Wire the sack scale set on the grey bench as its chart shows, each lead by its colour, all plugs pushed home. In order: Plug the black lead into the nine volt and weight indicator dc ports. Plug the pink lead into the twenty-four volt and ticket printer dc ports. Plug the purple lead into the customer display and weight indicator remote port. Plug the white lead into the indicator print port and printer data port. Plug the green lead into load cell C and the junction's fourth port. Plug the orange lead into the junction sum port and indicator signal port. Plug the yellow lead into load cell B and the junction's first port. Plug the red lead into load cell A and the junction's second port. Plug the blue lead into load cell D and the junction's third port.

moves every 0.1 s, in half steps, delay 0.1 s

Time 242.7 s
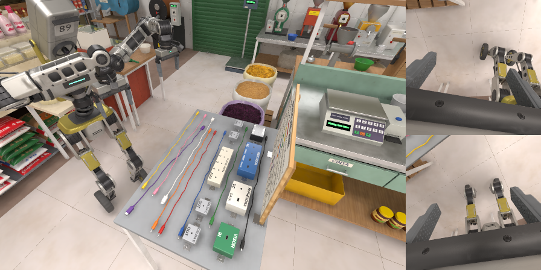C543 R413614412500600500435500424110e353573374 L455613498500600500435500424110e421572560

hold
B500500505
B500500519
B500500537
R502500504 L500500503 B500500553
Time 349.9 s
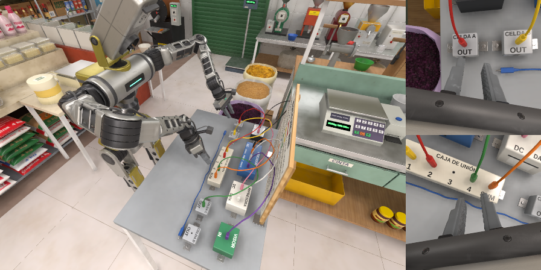C543 R505661378544588484522472406023e447573334 L542662465546589495436529429027e500585530

R454508396464468546500e472508471 L484506479555542525500
R454510396461468546500e475516471 L484510479555542525500
R454514396461468546500e481526476 L486512480553542527500
R456518397463468544500e484534479 L487518481553542527500
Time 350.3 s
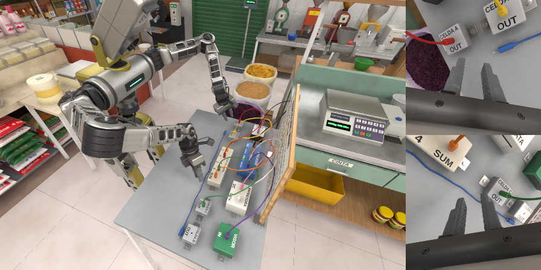C543 R495663356519592467554462425023e441576328 L538663461531593521413536467027e510580510

R456520397464468546500e484538479 L487520481553542527500
R457518396464468546500e484542479 L488520480553544527500e520530402
R459518397463468544500e486540483 L491520479553542527500e514546407
R462516405465470541500e488538487 L491520482550538524500
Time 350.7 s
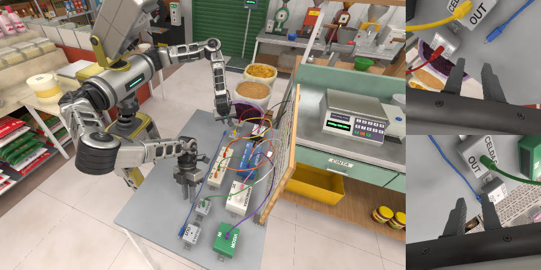C543 R487666336501586449578467447023e438583325 L536667457524586545403525505027e513583494

R468512418470472535500e486532488 L494514482543534521500
R476508438478480526500e485530490 L496510486531526516500e496514458
R485506461484488516500 L496506492521518510500e496514465
R494502482491494508500
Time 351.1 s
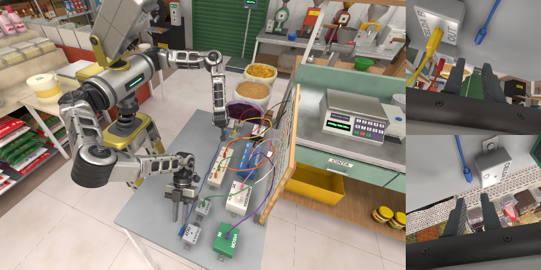C543 R479669318492571430594482471023e434591321 L534670453526571565406502535027e513590475

L501502498503502500500
hold
hold
R500506500 L500504500
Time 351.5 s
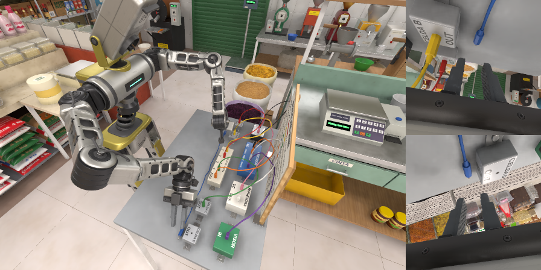C543 R479670316491569428595484473023e434591322 L534671453527569567407500537027e513590474

R500510500 L500510500
R500518500 L500518500
R500524503 L499524502
R500530503501502498500 L499528502
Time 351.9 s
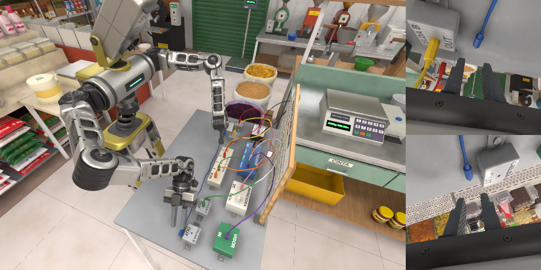C543 R479672316491569428595484473023e435592322 L534673453527570567407500537027e513592474

R500532500 L500530500
R500530500 L501530498
R499526502 L500528500
R500520503e499522502 L500520500
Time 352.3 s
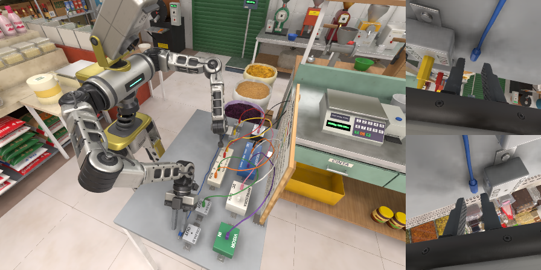C543 R478678317491570429594483472023e436596323 L534679453527570567407500537027e513596473

R500514500500502500500e497520500 L500512500
Re496514499 L500506500500498500500
hold
hold
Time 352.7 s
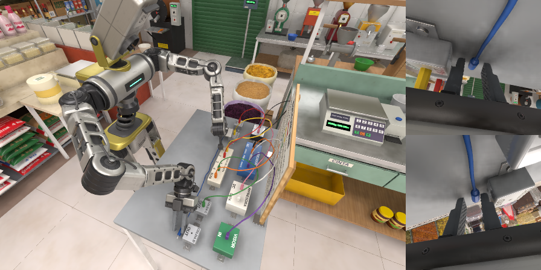C543 R478681317490570429594483471023e436600323 L534682453527569567407500537027e512598472

R500500500500500500476 L500500500499500502473
hold
hold
hold
